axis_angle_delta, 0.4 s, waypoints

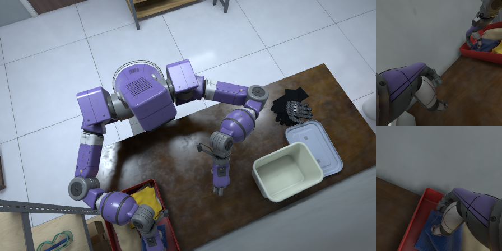R 665 -114 41, 4 7 -100, 99 -13 3, 41, tips 15 20 124, 24 76 125, 6 76 125, -10 40 66. L 519 185 143, 10 -3 -99, -96 25 -11, 44, tips 15 -17 124, 24 -76 125, 7 -76 125, -10 -40 66. Base. Camera 611 31 1200, -33 11 -94, 33 94 0

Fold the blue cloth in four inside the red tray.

right position: 0.0 0.0 -0.1; rotation: -0.12 -0.83 -0.55 0.1; gripper: 3.4; thumb: 0.0 0.6 0.0; index: 0.0 -0.3 0.0; middle: 0.0 -0.3 0.0; ring: 0.0 0.0 0.0
left gripper: 4.4; thumb: 0.0 0.0 0.0; index: 0.0 0.0 0.0; middle: 0.0 0.0 0.0; ring: 0.0 0.0 0.0
base: 0.0 0.0 0.0
